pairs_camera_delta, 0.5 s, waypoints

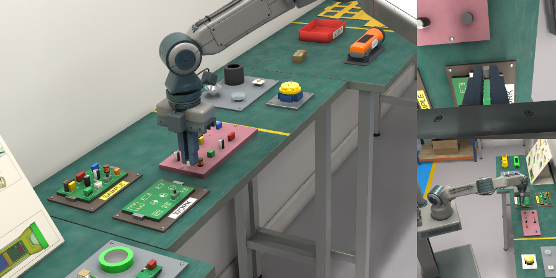R -38 38 1421, 7 90 43, 86 17 -49, 8. Camera 700, -7 -90 -42

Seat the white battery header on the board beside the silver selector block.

position x=-45 y=+48 z=-79 rotation rx=-0.3 ry=-0.1 rz=+0.3 grip=-8
